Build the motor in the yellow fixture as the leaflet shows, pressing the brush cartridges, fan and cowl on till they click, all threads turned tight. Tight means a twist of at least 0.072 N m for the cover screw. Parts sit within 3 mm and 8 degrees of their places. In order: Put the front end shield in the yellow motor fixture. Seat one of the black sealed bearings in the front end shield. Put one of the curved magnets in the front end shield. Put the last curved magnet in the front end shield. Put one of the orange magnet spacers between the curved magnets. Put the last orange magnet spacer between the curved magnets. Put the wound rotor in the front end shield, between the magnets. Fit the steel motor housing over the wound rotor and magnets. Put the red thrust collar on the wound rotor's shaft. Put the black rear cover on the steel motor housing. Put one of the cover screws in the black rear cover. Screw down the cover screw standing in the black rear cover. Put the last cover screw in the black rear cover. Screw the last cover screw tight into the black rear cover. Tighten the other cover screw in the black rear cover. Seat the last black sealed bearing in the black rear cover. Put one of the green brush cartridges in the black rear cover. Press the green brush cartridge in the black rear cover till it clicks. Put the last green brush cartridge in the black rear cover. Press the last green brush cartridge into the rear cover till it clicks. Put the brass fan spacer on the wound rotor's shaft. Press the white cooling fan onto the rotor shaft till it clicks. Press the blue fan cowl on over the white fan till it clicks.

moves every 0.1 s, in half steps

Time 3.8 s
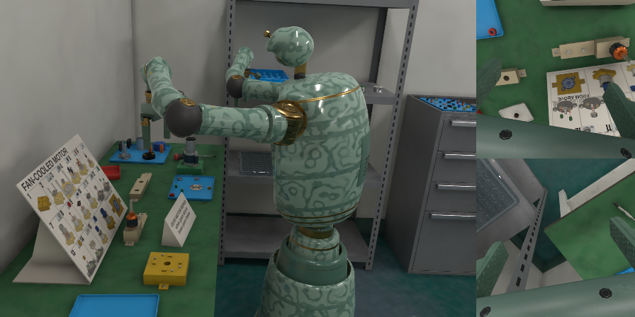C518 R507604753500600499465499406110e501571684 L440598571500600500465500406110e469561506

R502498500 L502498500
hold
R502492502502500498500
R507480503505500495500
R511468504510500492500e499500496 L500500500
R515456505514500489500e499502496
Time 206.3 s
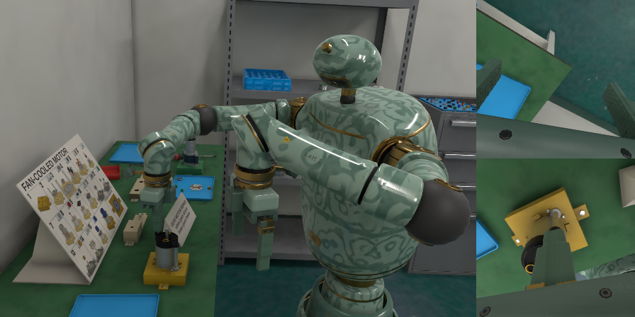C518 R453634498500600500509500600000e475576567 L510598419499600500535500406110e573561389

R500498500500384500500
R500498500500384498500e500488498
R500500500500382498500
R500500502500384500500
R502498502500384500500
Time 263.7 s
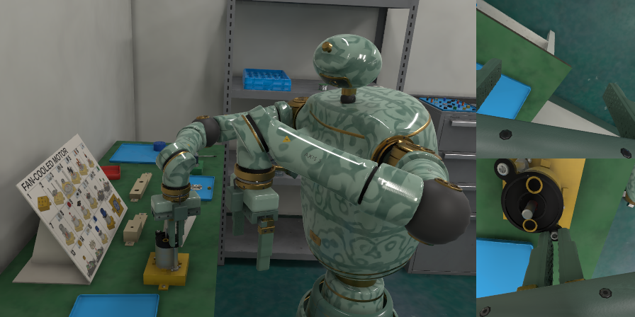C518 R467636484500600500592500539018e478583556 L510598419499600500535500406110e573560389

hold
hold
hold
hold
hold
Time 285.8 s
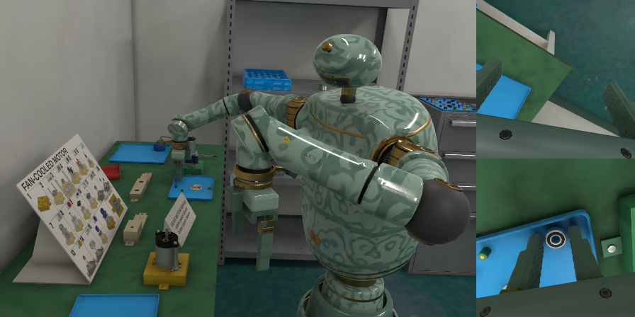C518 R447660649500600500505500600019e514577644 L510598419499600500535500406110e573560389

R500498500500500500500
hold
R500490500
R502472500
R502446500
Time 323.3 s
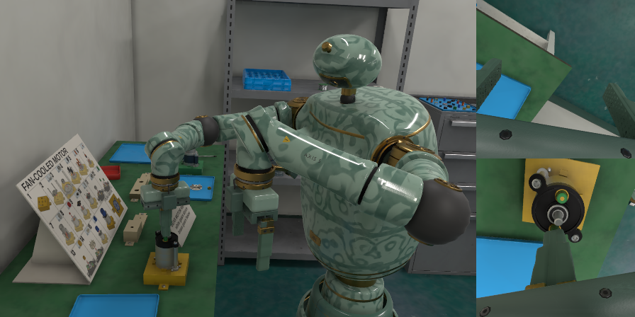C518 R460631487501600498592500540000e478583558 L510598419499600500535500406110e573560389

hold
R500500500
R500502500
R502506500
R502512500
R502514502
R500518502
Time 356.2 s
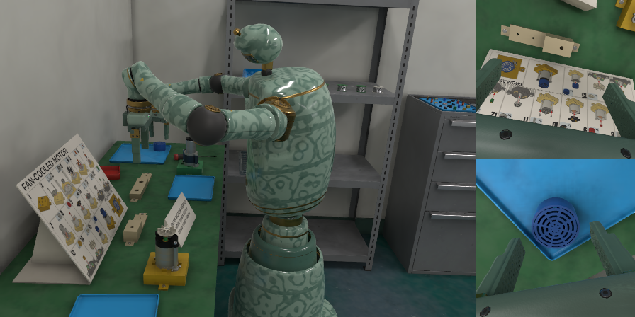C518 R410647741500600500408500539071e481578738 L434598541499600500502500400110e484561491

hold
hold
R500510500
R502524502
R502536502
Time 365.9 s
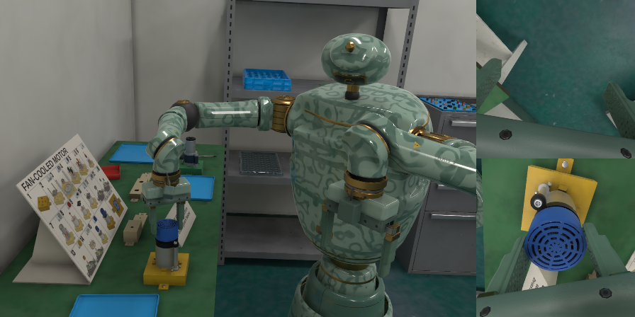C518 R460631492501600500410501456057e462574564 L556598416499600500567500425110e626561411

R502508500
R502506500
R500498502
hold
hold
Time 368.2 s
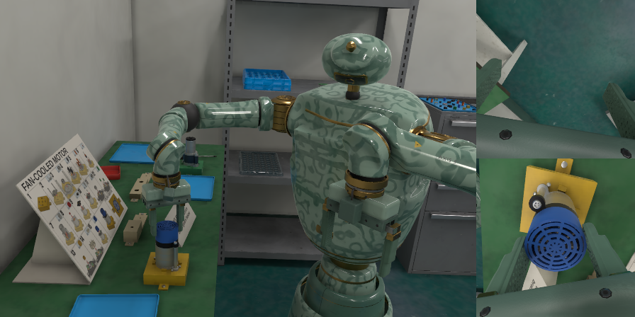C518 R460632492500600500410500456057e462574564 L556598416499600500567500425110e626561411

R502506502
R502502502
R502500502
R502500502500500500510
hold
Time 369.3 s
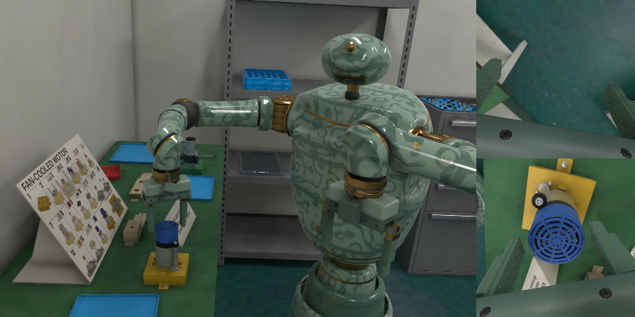C518 R460629492500600500410500456072e462573564 L556598416499600500567500425110e626561411

R500436500500500500521
R500414502
R500400502500500502507
R500416500
R500446500
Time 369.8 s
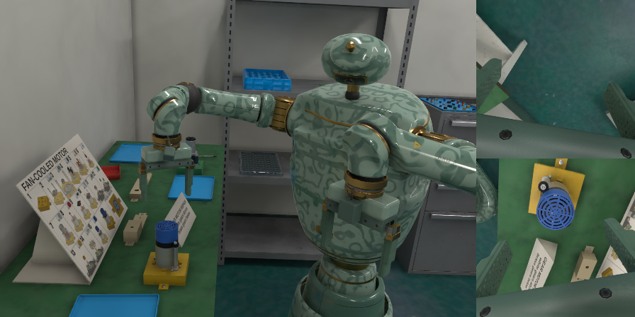C518 R460606492499600500410499456100e463560564 L556598416499600500567500425110e626561411

R500474500
hold
hold
hold
hold
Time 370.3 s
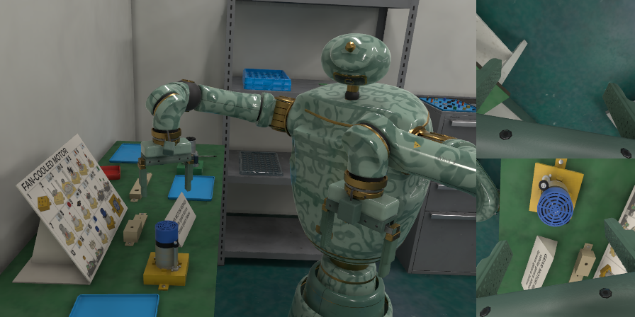C518 R460604492499600500410499456100e463558564 L556598416499600500567500425110e626561411

hold
hold
hold
hold
hold
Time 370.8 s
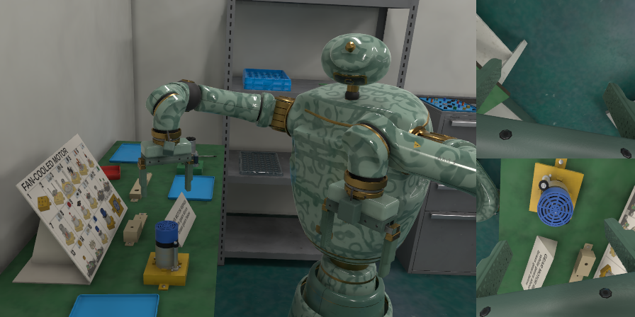C518 R460604492500600500410500456100e463558564 L556598416499600500567500425110e626561411

done
